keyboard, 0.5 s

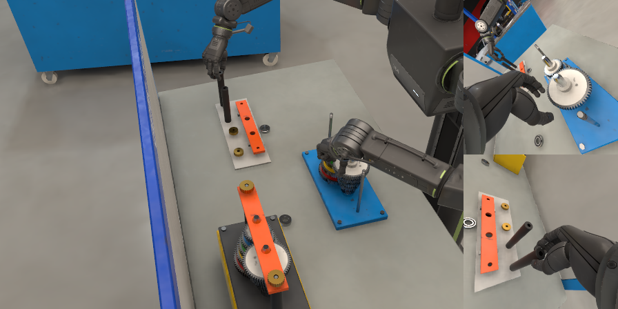R -110 905 1300, 0 100 0, -54 0 -84, 13, tips 13 27 104, 21 54 105, 4 52 105, -8 34 52, -18 33 47. L 189 896 863, 1 100 0, 28 0 -96, 41, tips 12 -12 105, 20 -66 105, 5 -66 106, -8 -34 51, -18 -34 46. Base. Camera 1047, -6 70 72, 100 8 0

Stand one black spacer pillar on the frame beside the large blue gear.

R> d57 r43 s54 x13 thumb 0 -1 0 ring 0 0 -3 little -1 0 -3 L> a46 f11 s89 q8 middle 1 -1 0 little 0 0 3
